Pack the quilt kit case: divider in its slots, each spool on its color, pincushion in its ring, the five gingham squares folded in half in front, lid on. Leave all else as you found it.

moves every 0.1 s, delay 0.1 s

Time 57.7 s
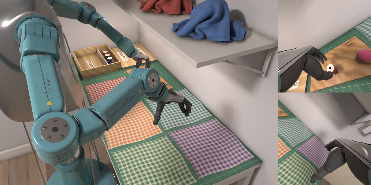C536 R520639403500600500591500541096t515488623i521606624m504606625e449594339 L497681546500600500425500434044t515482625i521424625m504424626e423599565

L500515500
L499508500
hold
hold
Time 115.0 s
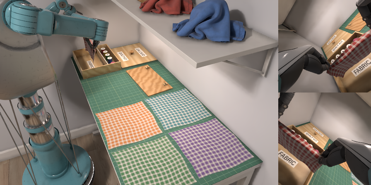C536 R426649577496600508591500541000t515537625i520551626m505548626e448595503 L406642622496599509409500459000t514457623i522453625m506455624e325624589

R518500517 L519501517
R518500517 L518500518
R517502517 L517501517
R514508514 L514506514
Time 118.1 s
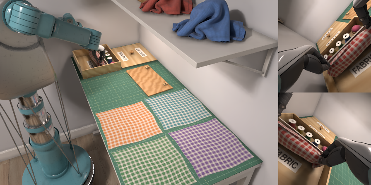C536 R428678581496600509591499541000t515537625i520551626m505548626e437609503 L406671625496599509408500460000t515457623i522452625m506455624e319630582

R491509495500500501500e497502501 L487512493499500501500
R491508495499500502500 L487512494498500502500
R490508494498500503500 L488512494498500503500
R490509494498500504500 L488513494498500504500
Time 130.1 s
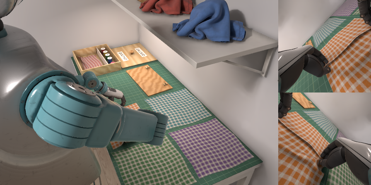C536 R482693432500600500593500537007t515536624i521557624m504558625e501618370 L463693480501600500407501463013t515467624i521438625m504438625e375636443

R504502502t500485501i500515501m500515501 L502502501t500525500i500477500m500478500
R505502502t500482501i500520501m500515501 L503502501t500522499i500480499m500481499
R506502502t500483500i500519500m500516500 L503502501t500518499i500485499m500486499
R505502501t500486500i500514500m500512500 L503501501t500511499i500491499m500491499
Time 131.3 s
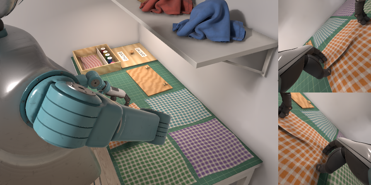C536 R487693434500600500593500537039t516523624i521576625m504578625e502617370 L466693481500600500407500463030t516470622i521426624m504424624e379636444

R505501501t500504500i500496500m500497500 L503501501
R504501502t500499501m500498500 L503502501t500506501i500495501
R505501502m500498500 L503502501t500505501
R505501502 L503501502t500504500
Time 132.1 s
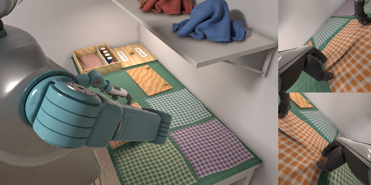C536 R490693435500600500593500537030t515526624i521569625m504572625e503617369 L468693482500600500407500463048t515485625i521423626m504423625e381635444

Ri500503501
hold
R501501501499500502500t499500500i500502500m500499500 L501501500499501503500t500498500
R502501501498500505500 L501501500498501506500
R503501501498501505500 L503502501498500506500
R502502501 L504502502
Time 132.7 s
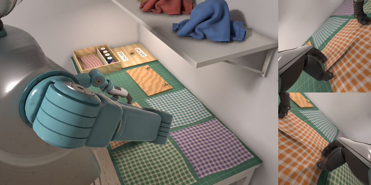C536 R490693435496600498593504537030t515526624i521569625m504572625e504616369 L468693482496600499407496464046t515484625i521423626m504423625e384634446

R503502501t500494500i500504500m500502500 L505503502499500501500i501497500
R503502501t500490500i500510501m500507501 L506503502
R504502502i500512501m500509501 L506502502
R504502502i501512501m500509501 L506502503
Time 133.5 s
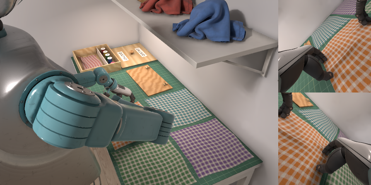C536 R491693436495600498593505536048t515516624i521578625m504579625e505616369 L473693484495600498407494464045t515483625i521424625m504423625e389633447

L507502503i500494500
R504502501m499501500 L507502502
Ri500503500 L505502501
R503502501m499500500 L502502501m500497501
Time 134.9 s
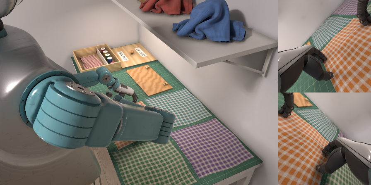C536 R493693436497600499593504536047t515516624i522578626m504577626e505616369 L475693484497600498407496464048t515483625i521421626m504421626e389633447

L490496492502500497500i500501500m500501500
R499500500 L490499491i500502500
R500501500 L491504493m500502500
R500502500m499500500 L494506495
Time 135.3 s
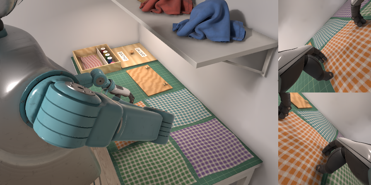C536 R493693436499600500593501537047t515516624i521578626m505577626e504616369 L470692481499600500407499464046t515483625i521422626m504422626e383635444

hold
hold
Ri500500499 Li500501500m501500500
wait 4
L500502500i500502499m500501499
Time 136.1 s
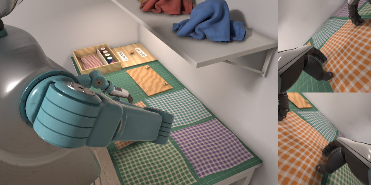C536 R493693436499600500593501537046t515516624i521577625m504577625e504616369 L470693481500600500407500463046t515484625i521423625m504423625e382635444

R500502500
Rm500501499
hold
R500501500i500500501 Lm500499501
Lt500501500
Rm500500501 Li501500500
Ri500499500m500501501 Lt500500499m499500500
Rt500506500i500494500m500495501 L499501500t500494500i500505501m500506500
Rt500512500i500488500m500489500 L499501499t500488500i499511500m500511500
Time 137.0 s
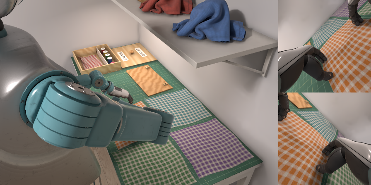C536 R493693436500600500593500537046t515516624i521577626m504578625e504616369 L470693480499600500407499464045t515483624i522424625m504423625e382635444

R499501499i500488500m500488500 L498502499i499511500m500512500
Rt501502499i500497499m500498499 Lt500497500i500503500m500501500
Rt501507498i500494498m500498499 L497502500t501492498i500506499m500502499
Rt501512498i499491498m500496499 Lt501487497i500510498m500504499
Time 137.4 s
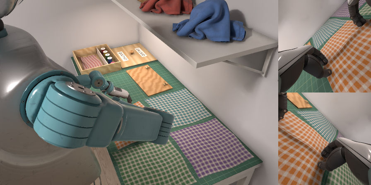C536 R493693436499600500593500537028t515526624i521569625m504569625e504616369 L470693480500600500407500464027t515474624i521431626m504433625e382636444

R499501500t501513498i499490498 L497502499t501488497
Lt501492498
R500500500t500505498i500496499m500497499 L500500500t499508502i500496501m500498501
Rt500503499i500497500m500497500 Lt499505502i500498501m500500501
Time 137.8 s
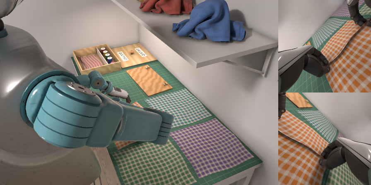C536 R492693436499600500593501537008t516539622i520559623m504564624e504616369 L469694480499600500407499464007t516461621i521441624m504437624e381636443

Ri500497500m500497500 Lt500499500i500502500m500502500
Rt500502500 Lt501491497i500506498m500503499
Rt500502500i500498500m500498500 Lt501491497i500506498m500503499
Rt500501500 Lt500495499i500503499
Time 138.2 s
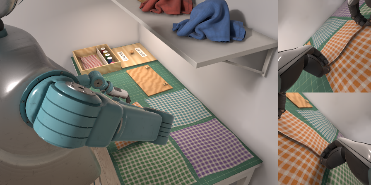C536 R493693436499600500593501537003t516541621i520556623m504561624e504616369 L469693480499600500407499464005t516461621i521443623m504439624e381636444

Rt500499501i500500501 Lt500501501i500499501
Rt499498501 Lt499503502i500498501m500499501
Rt499497502i500501501 Lt499504502i500498501m500499501
Rt499496502m500500501 Lt499504502
Li500499501
hold
Rm500499500 Lt500501500m500501500
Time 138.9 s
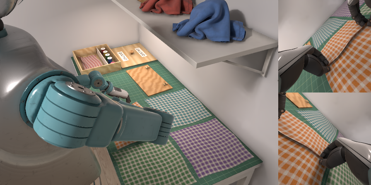C536 R493693436499600500593501537006t515536624i520556625m504560625e504616369 L469693480499600500407499464008t515464624i521442625m504440625e381636444

Rt500502500i500499500m500498500 Lt500498499i500501500m500502500
R500500500t501507498i500496499m500497499 L500500500t501494498i500504499m500503499
Rt501511497i500494498m500496499 Lt501490497i500506498m500504499
Rt501510497i500494498m500496499
Li500504499
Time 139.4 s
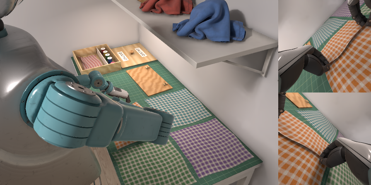C536 R493693436499600500593501537000t516541623i521554624m504556624e504616369 L469693480499600500407499464000t516459622i521445624m504443624e381636444

Ri500494498 Lt500494498m500502500
Rt501508497m500498499 Li499505499
Rt501509497i500493498
Lt500493497i500506498m500502499
Li500506498
Rm501498500
R500499500 L500499500
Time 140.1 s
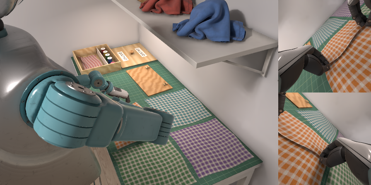C536 R493693436499600500593501537000t516541623i522554625m504555624e504616369 L469693480499600500407499464000t516459622i521445624m504445624e381636444

R500495500 L501495500t501492498
R501491500i499493497m500498499 L501491501
R501486500 L502486502500500499500
R501483500 L503483502m500502500
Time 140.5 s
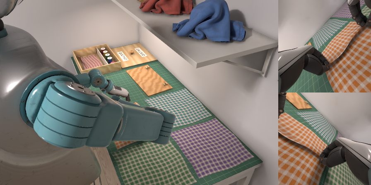C536 R493690436499600500593501537000t516541623i521554625m504554624e506615369 L469690480500600500407500464000t516459623i521445625m504444624e381635444

R500481501 L503480502t500492497
R501481501500500499500t500510497 L503480502m500503499
R501482501 L503481502t500491497i500507498
R500483500 L503483501
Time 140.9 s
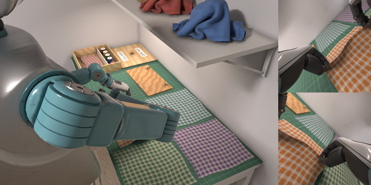C536 R493682437500600500593500537000t516542623i521554625m504554624e509613369 L471682481500600500407500464000t516459623i521445625m504445624e382634446

R500488500e505493503 L501489500
Ri499492497m500498499 L500495500i499507497
Lm500503499
hold
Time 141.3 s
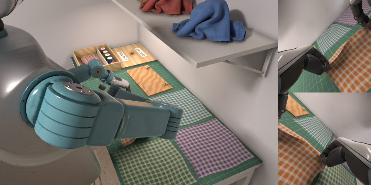C536 R493679436500600500593500537000t516542623i521554625m504554624e510611369 L471679481500600500407500464000t516459623i521445625m504445624e382634447

hold
hold
R499492500 L500492500
R498483499 L499484500
R497476499 L498476499
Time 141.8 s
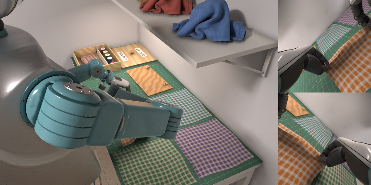C536 R493676437500600500593500537000t516542623i521554625m504554624e511610369 L471676481500600500407500464000t516459623i521445625m504445624e381634447

R496473498 L498472499
R494470499 L496469500
R492469501e502488508 L492469502
R488470503501500501500e501488509 L489470503502499501500
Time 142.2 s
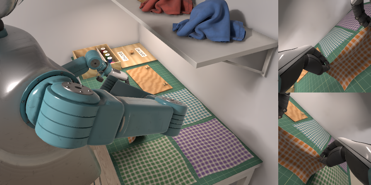C536 R491665436500600500593500537000t516542623i521554625m504554624e513606371 L470665481500600500407500464000t516459623i521445625m504445624e380632451

R485472505503499501500 L486471505503498501500
R483474506503498502500 L484472506504497502500
R482475507503497502500 L483474507504497502500
R482477507503498502500 L484476506503498502500
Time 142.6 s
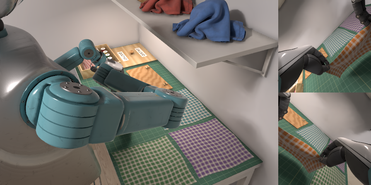C536 R484653439498600504592500539000t516542623i521554625m504554624e512603374 L464652484499600505408501461000t516459623i521445625m504445624e377630454

R484480506503498501500 L484479506503499502500
R487485505503498501500 L487483505502499501500
R491489503 L491488504501499501500
R495494502 L496494502501499501500
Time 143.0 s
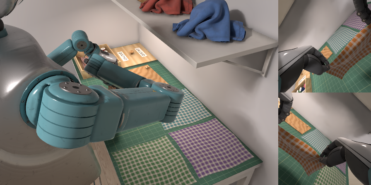C536 R478645441496600509591500541000t516542623i521554625m504554624e510601377 L457644486497600509409501459000t516459623i521445625m504445624e374628457

hold
hold
L500500500
hold
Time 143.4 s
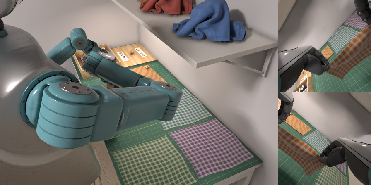C536 R477644442496600509591500541000t516542623i521554625m504554624e510601378 L457643487496599510409500458000t516459623i521445625m504445624e374627457

hold
hold
hold
hold
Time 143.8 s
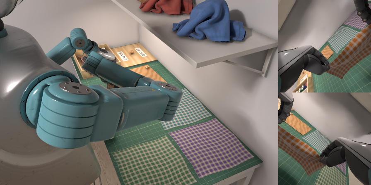C536 R478644442496600509591500541000t516542623i521554625m504554624e510601378 L457643487496599509409500458000t516459623i521445625m504445624e374627457

hold
B500501500
B502505500
B504512500
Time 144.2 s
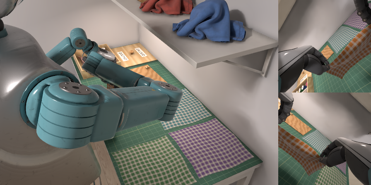C536 R477644442496600509591500541000t516542623i521554625m504554624e510601378 L457643487496599510409500458000t516459623i521445625m504445624e374627458

B506520500
R499500502500500500500 B508527499
B510533499
B512539500
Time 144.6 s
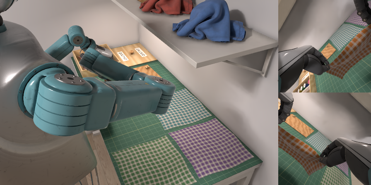C536 R472644452496600509591500541000t516542623i521554625m504554624e504601388 L451643497496599510409500458000t516459623i521445625m504445624e369627468

B514545500
R499500501 B516551499
B517555499
B518559499
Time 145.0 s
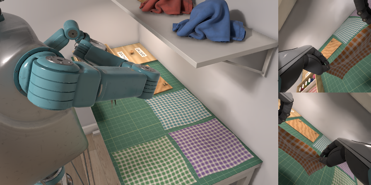C536 R461644473496600509591500541000t516542623i521554625m504554624e493601408 L441643518496599510409500459000t516459623i521445625m504445624e358627488

B519562499
B520564499
B521566499
B521567499
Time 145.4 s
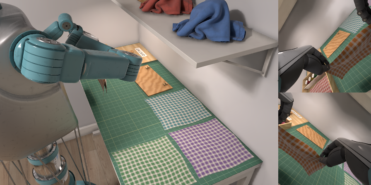C536 R448644499496600509591500541000t516542623i521554625m504554624e480601434 L427643544496599510409500459000t516459623i521445625m504445624e345627515

B521568499
B521567499
B521566499
L500500500 B520563499
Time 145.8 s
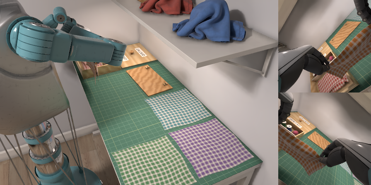C536 R433644526496600509591500540000t516542623i521554625m504554624e465601462 L413643571496599509409500459000t516459623i521445625m504445624e331627542

B519561499
B518557499
B516553499
B515548499
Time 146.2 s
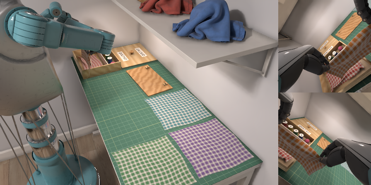C536 R421644550496600509592500540000t516542623i521554625m504554624e453601485 L401643595496599509409500459000t516459623i521445625m504445624e318627566

B513543500
B511537500
B510531500
B508524499
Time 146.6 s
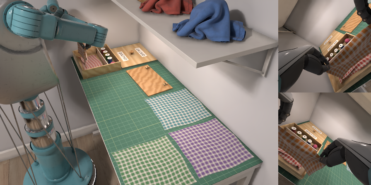C536 R413644565496600509592500540000t516542623i521554625m504554624e445601501 L393643611496599509409500459000t516459623i521445625m504445624e310627582

B505517499
B503510500
hold
hold
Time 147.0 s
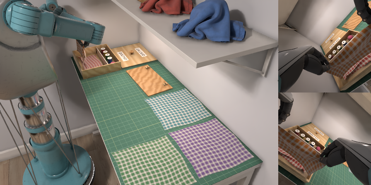C536 R411644570496600509592500540000t516542623i521554625m504554624e443601505 L391643615496599509409500460000t516459623i521445625m504445624e308627587

hold
hold
hold
hold
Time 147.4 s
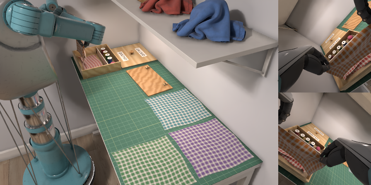C536 R411644570496600509592500540000t516542623i521554625m504554624e443601505 L391643615496599510409500460000t516459623i521445625m504445624e308627586

hold
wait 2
R497505504 L497506504
R494510507 L494512507
R494515507 L493518507
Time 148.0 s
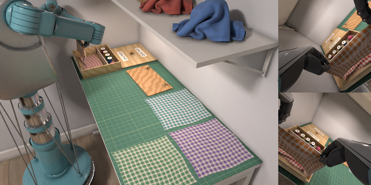C536 R411646571496600509592500540000t516542623i521554625m504554624e441602506 L391645616496599510409500460000t516459623i521445625m504445624e306628586

R495517504 L496520504
R498520501 L498521501
R499521500 L499520500
R500521500 L499521500
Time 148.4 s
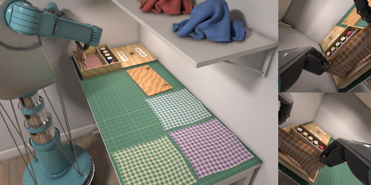C536 R409653572496600509592500540000t516542623i521554625m504554624e439605506 L389653618496599509409500459000t516459623i521445625m504445624e303629583

R500520500 L500521500
R501521500e499505497 L502521500
R503521501 L504520502
R507518504501500499500 L507519503500500499500
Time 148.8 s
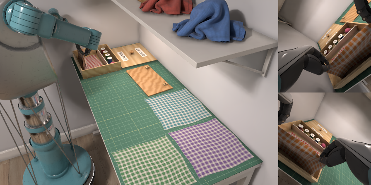C536 R409662572496600509592500540000t516542623i521554625m504554624e438608505 L389662618496599509409500460000t516459623i521445625m504445624e303631581

R510516505502500498500 L510517505501500498500
R512515505502500498500 L511515505501500498500
R511513504501500498500 L510512505501500498500
R507508503 L506507503501500498500
